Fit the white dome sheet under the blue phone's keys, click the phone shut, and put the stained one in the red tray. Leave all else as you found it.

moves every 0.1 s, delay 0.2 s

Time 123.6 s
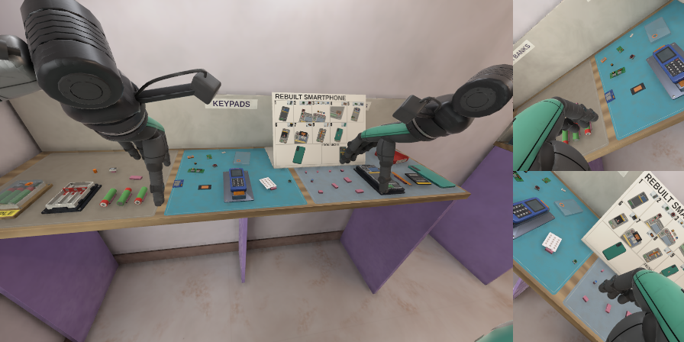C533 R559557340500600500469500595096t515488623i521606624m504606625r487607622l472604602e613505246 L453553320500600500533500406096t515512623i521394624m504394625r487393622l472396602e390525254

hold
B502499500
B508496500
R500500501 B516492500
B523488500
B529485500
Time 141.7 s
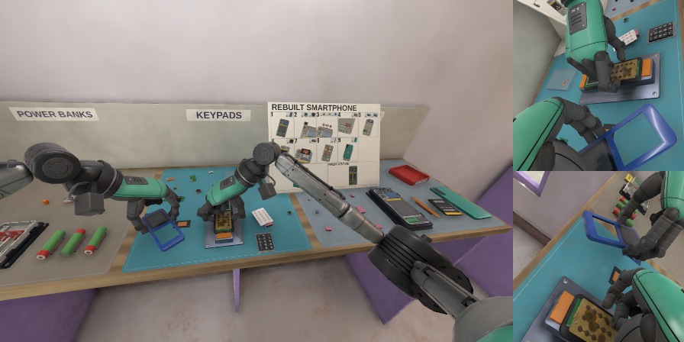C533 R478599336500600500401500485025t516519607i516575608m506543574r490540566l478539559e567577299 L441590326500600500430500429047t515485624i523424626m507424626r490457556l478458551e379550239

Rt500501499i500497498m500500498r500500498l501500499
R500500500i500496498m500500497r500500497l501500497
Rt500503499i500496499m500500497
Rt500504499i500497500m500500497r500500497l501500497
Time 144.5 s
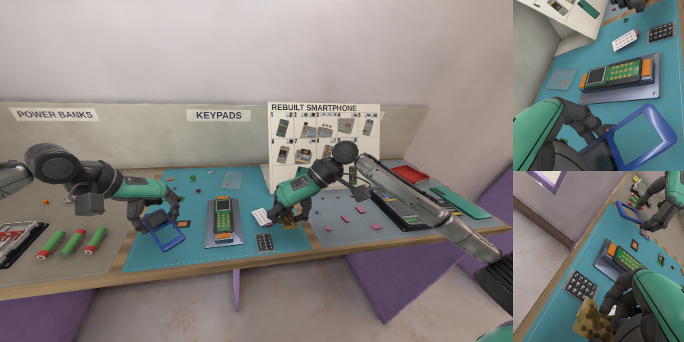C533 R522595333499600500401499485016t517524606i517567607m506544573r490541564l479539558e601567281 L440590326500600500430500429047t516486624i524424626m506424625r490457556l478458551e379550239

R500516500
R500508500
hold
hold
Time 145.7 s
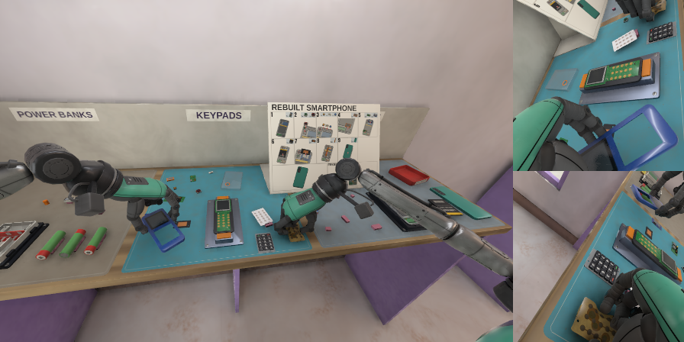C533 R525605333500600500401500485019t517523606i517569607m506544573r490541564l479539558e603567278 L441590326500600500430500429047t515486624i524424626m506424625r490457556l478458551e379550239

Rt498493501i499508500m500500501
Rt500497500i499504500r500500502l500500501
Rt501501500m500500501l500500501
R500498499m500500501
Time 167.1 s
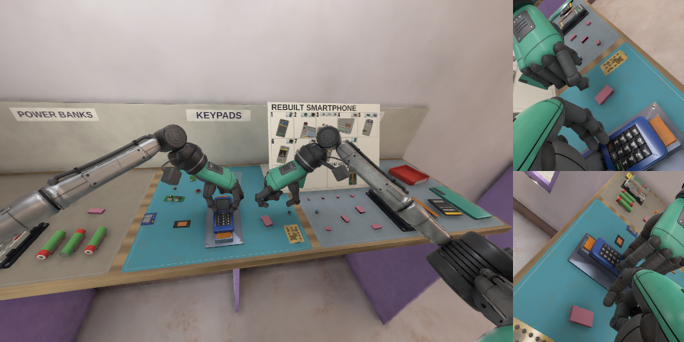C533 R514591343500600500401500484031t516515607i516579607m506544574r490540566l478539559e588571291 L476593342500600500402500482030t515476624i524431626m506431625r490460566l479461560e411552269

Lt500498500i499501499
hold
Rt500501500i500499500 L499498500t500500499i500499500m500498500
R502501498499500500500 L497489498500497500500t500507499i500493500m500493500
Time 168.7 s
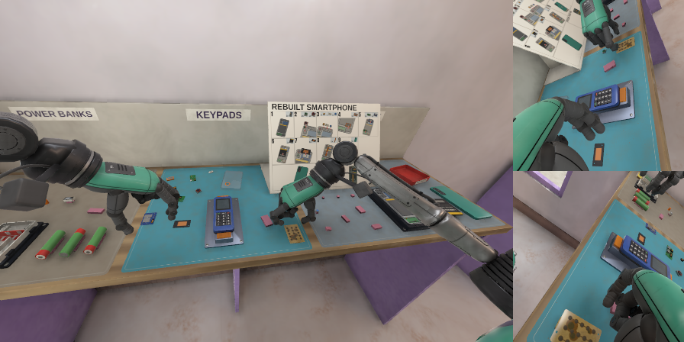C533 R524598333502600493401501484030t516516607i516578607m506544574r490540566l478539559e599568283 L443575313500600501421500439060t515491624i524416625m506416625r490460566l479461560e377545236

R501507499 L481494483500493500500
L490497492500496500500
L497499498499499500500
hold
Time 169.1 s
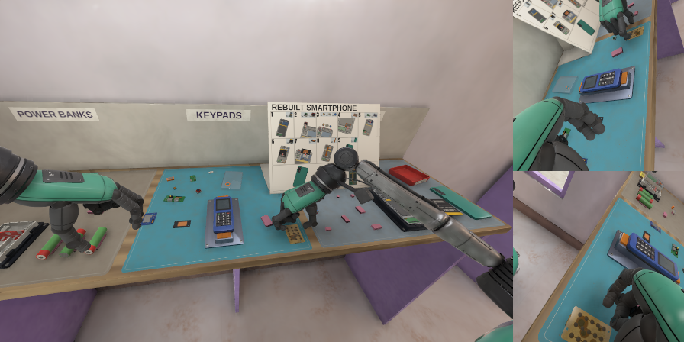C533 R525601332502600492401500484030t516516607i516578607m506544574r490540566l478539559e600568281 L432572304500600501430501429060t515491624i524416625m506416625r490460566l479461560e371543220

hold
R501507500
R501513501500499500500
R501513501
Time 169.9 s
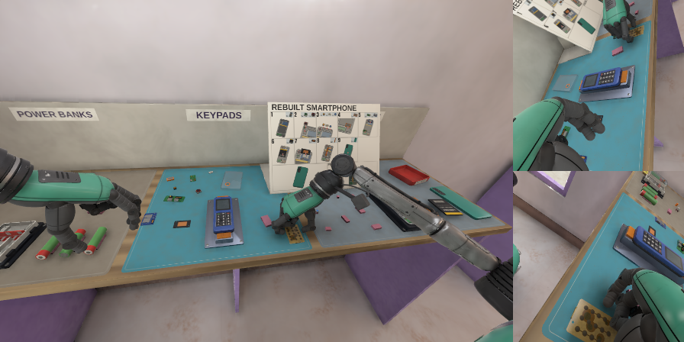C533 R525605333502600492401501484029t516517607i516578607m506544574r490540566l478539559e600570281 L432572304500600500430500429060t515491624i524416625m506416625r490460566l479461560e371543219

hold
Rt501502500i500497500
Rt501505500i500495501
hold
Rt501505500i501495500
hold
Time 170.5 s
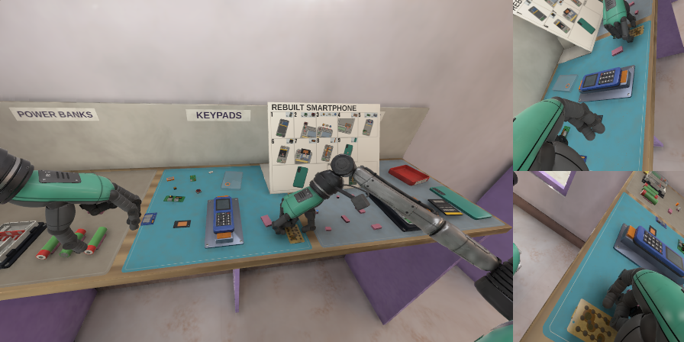C533 R526605333502600492401501484027t516518606i516576607m506544574r490540566l478539559e600570281 L432572304500600500430500429060t515491624i524416625m506416625r490460566l479461560e371543219

hold
Rt500499500i500500501
Rt500499500i500498500m500500499r500500499
Rt500501500i500496499m500500497r500500497l501500497
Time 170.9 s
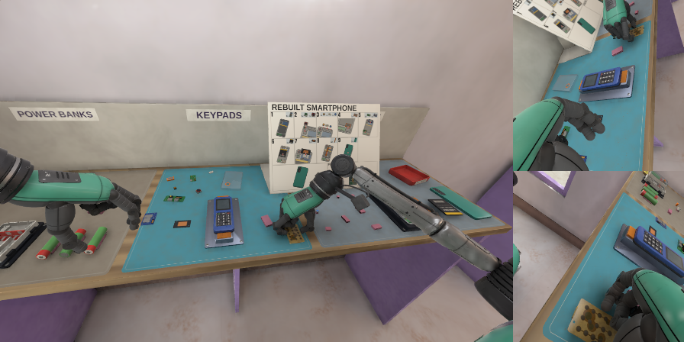C533 R525605332502600492401501484022t516521606i517572607m506544574r490540566l478539559e600570281 L432572304500600500430500429060t515491624i524416625m506416625r490460566l479461560e371543219

Rt500502500
R501502500t500503500m500500497r500500497
R500499500t500503500i500497500m500500497r500500497l501501498
R499496500m500500497l501501498 L499500500
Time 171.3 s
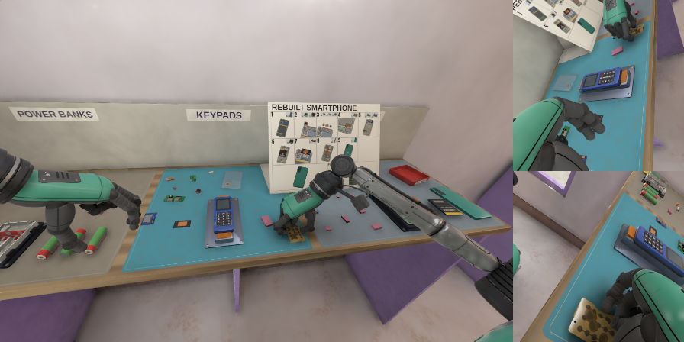C533 R526605332502600492401501484020t516521606i517569607m506544572r490540564l479539557e600570281 L432572304500600500430500429060t515491624i524416625m506416625r490460566l479461560e371543219

R499490500t501503500i500497500m500500497r500500497l500500498
R500485500500502500500m500500497r500501497l500500498
R500479499501508500500i500498500r500501498l500501499
R499475497502514500500r500501500
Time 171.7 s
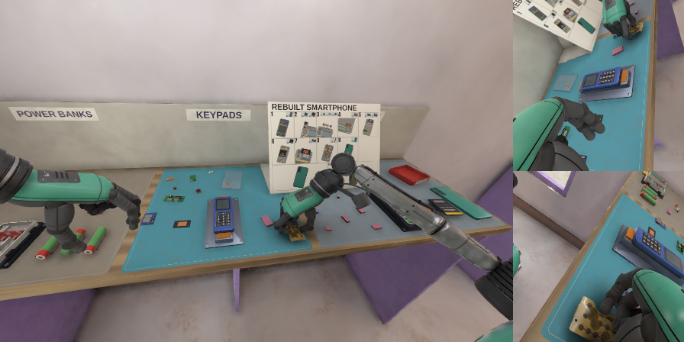C533 R525603332502600492401501484016t516524606i517567607m506544568r490540561l479540554e600569281 L432572303500600500430500429060t515491624i524416625m506416625r490460566l479461560e371543219

R498474495502517500500m500500502r500501501l500500501
R496474494502518500500m500500503r500500502l500499502
R494475492502519500500m500500503r500500502l501499502
R493476491502518500500m500500502r500500502l501499502
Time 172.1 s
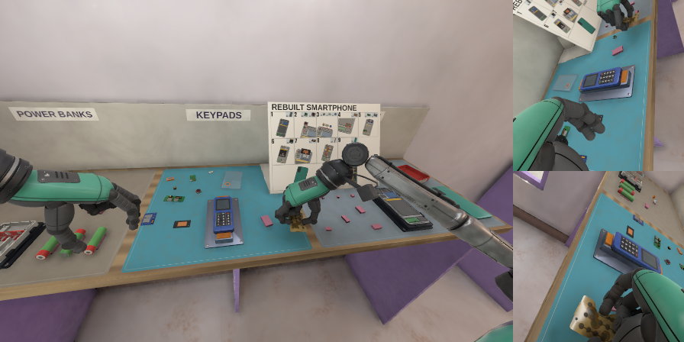C533 R525593331501600494400501502015t517525606i517566607m506544567r490541560l478541554e605564279 L432572303500600500430500429060t515491624i524416625m506416625r490460566l479461560e371543219

R493476490502518500500m500500502r500500502l501500502
R492476490502518500500m500500502l500500502
R492477490502517500500t500499500i500500501r500500501
R494480491502515500500m500500501r500500501
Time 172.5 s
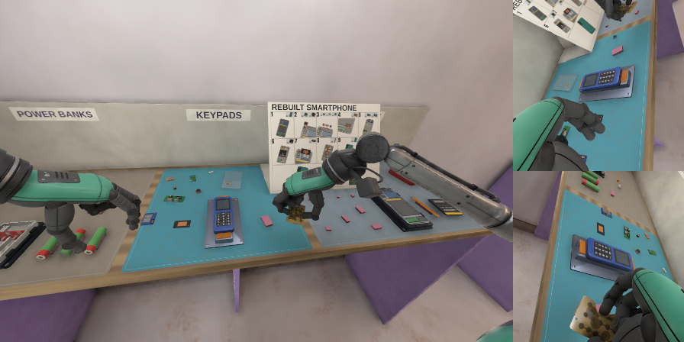C533 R522583328500600497404501529015t517525606i517566607m506544570r490541562l479540556e610555275 L432572303500600500430500429060t515491624i524416625m506416625r490460566l479461560e371543219

R497488495501510500500
R499496498i500499499m500500501
hold
hold
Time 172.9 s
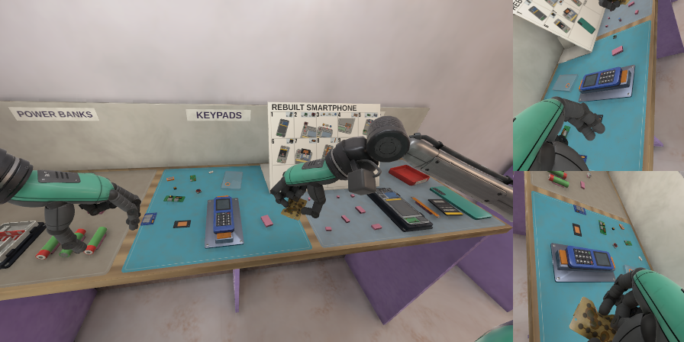C533 R519574325500600500413500549016t517524606i517567608m506544572r490541564l479540557e611550275 L432572304500600500430500429060t515491624i524416625m506416625r490460566l479461560e371543219

B500498500
B501492501
B501484503
B501476505
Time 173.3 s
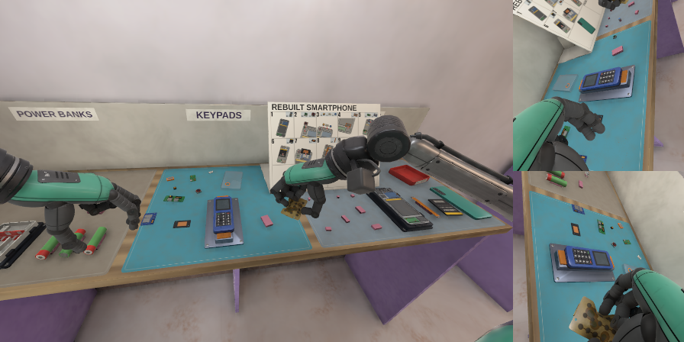C533 R519574325500600500413500549016t517524606i517566608m506544572r490541564l479540558e612550275 L432572304500600500430500429060t515491624i524416625m506416625r490460566l479461560e371543219

B502468506
B503461507
B503455508
B503450510
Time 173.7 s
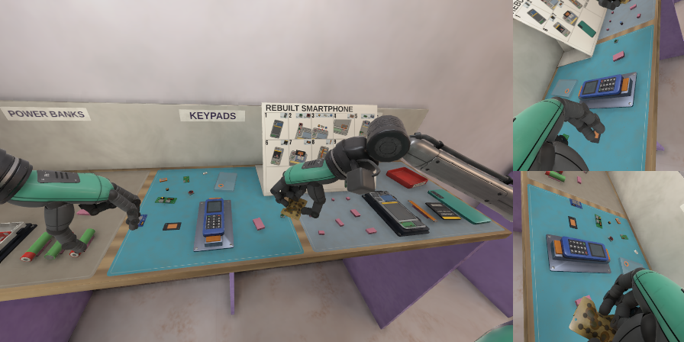C533 R519574325500600500413500549016t517524606i517566608m506544572r490541564l479540558e612550275 L432572304500600500430500429060t515491624i524416625m506416625r490460566l479461560e372543219

B504445511
R501500500 B504441511
B504439511
B504438511
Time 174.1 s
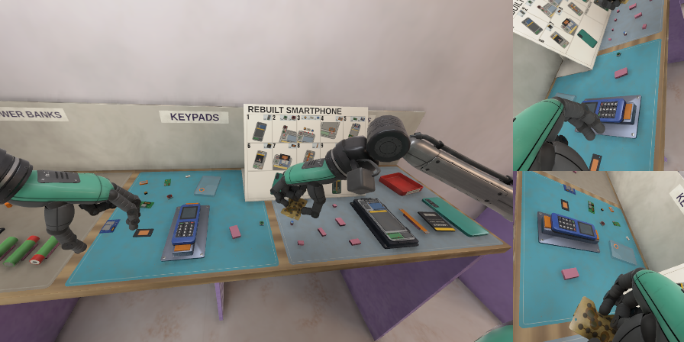C533 R519574325500600500413500549016t517524606i517566608m506544572r490541564l479540558e612550275 L432572304500600500430500429060t515491624i524416625m506416625r490460566l479461560e371543219

B504438511
B504439512
B504442511
B504445510
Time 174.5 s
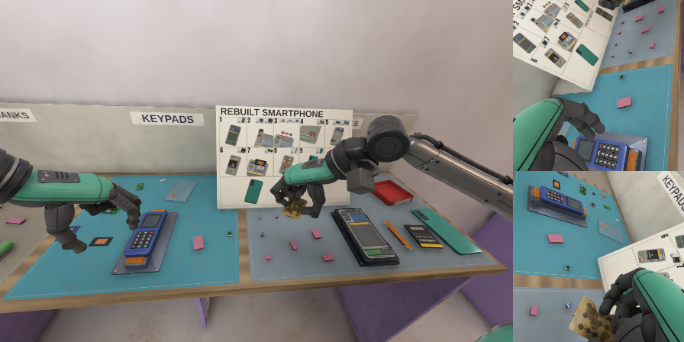C533 R519574325500600500413500549016t517524606i517566608m506544572r490541564l479540558e611550275 L432572303500600500430500429060t515491624i524416625m506416625r490460566l479461560e371543219

B503449509
B503454509
B503461508
B502468506
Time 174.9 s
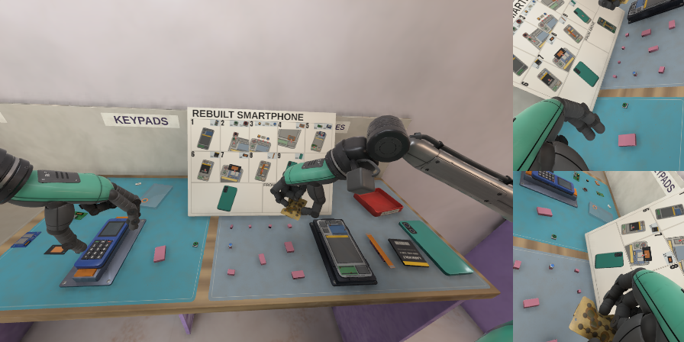C533 R519575325500600500413500549016t517524606i517566608m506544572r490541564l479540558e611550274 L432572303500600500430500429060t515491624i524416625m506416625r490460566l479461560e371543218

B501475504
B501483503
B501492502
hold
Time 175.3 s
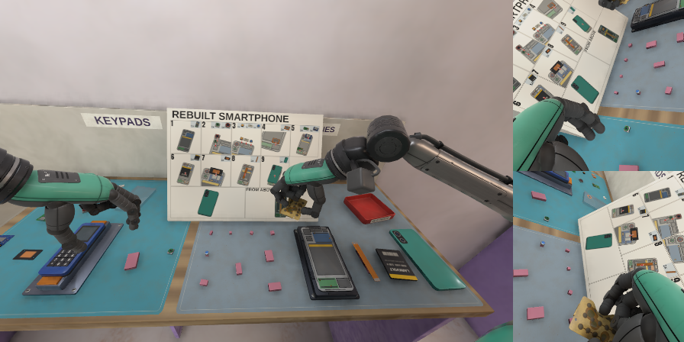C533 R519575324500600500413500549016t517524606i517566608m506544572r490541564l479540558e611550274 L432572303500600500430500429060t515491624i524416625m506416625r490460566l479461560e371543218

hold
hold
hold
hold
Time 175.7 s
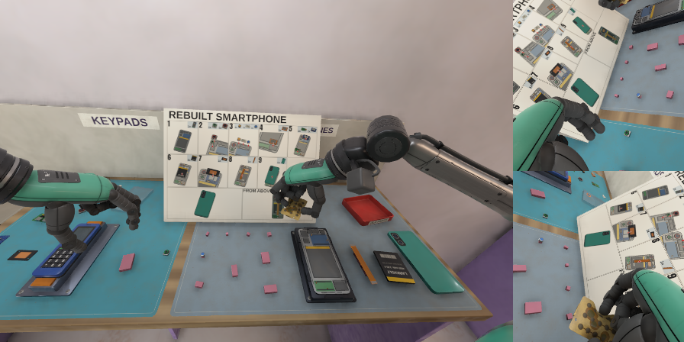C533 R519574325500600500413500549016t517524606i517566608m506544572r490541564l479540558e612550275 L432572304500600500430500429060t515491624i524416625m506416625r490460566l479461560e371543219

hold
hold
R501500500
R507500501
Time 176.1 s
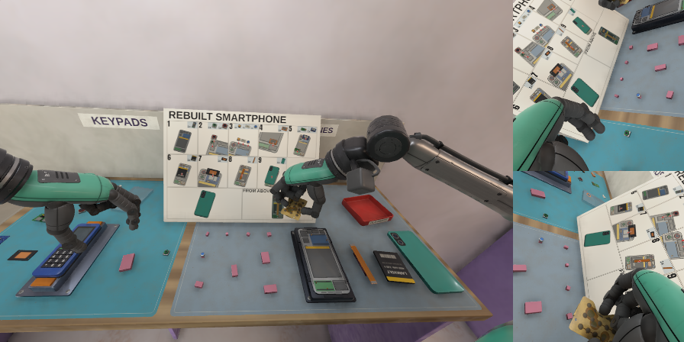C533 R519575325500600500413500549016t517524606i517566608m506544572r490541564l479540558e611550275 L432572303500600500430500429060t515491624i524416625m506416625r490460566l479461560e371543219

R513500502e508480488
R514499502e507490488
R516499502
R529500504
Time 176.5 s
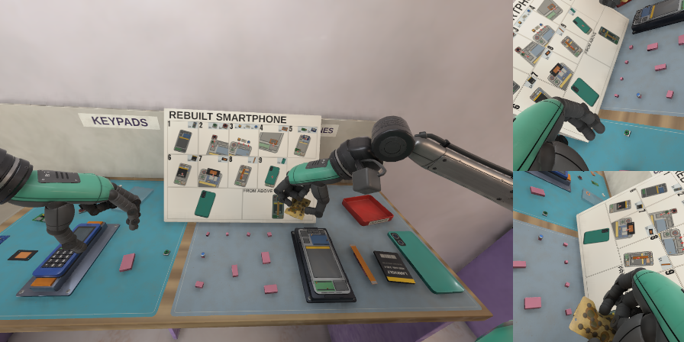C533 R522575325500600500413500549016t517524606i517566608m506544572r490541564l479540558e613546272 L432572304500600500430500429060t515491624i524416625m506416625r490460566l479461560e371543219

R543500507
R552501508
R553500507
R552500507
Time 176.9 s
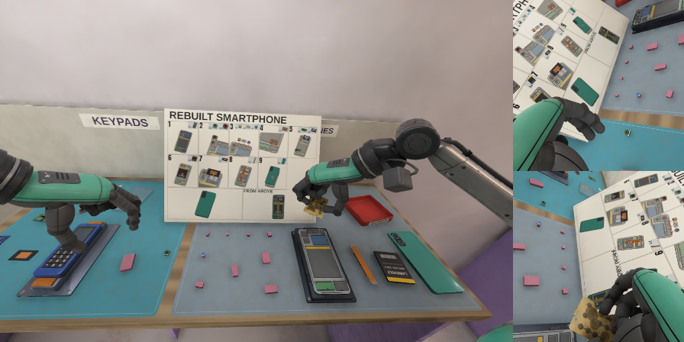C533 R534575327499600500413499549016t517524606i517566608m506544572r490541564l479540558e613562265 L432572304500600500430500429060t515491624i524416625m506416625r490460566l479461560e371543218

R551500508
R552500508
R552499508
R551499510500499499500
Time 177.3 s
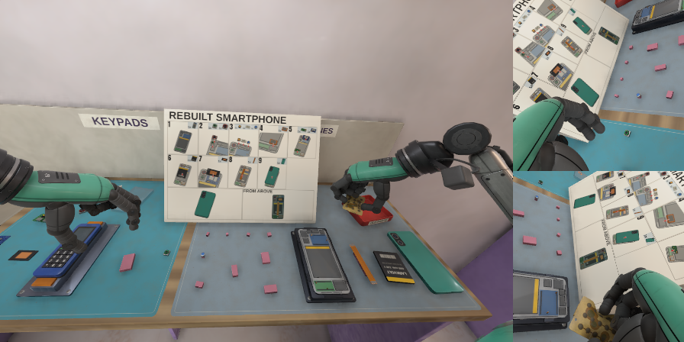C533 R557575330499600500413499549016t517524606i517566608m506544572r490541564l479540558e610572258 L432572304500600500430500429060t515491624i524416625m506416625r490460566l479461560e371543219

R549499513
R545499521
R537500531
R521503541500499499500e509465521
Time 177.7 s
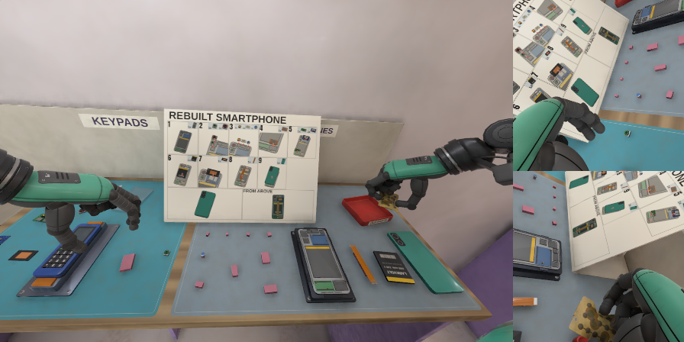C533 R579575335499600500413499549016t517524606i517566608m506544572r490541564l479540558e610573257 L432572304500600500430500429060t515491624i524416625m506416625r490460566l479461560e371543219

R507508546e507461523
R501521537e501478518
R500533524
R499534512
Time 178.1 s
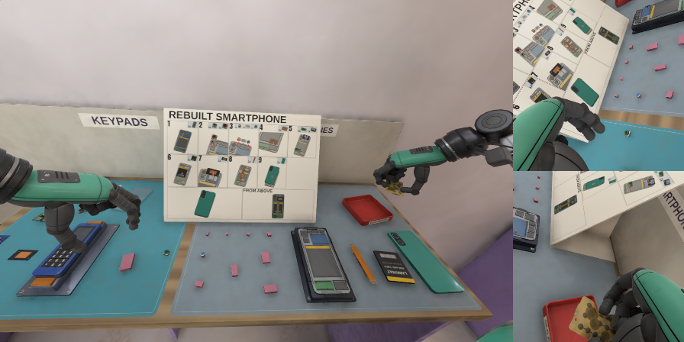C533 R590577350499600499412500548016t517524606i517566608m506544572r490541564l479540558e613559265 L432572303500600500430500429060t515491624i524416625m506416625r490460566l479461560e371543219

R500526504
R500515500
hold
hold
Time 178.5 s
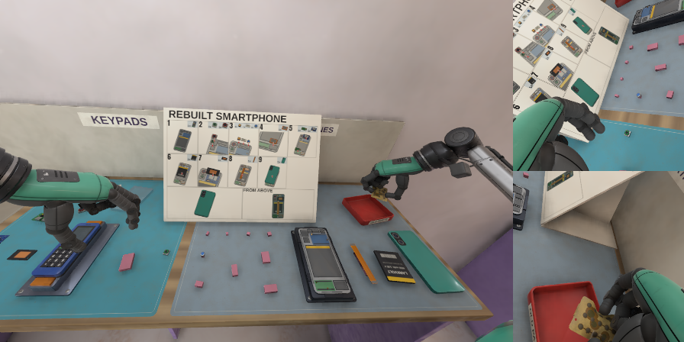C533 R590590357500600499412500548016t517524606i517566608m506544572r490541564l479540558e612560267 L432571303500600500430500429060t515491624i524416625m506416625r490460566l479461560e371543219

hold
R492508498500501500500
R485517496500502500500
R487522497500503500500
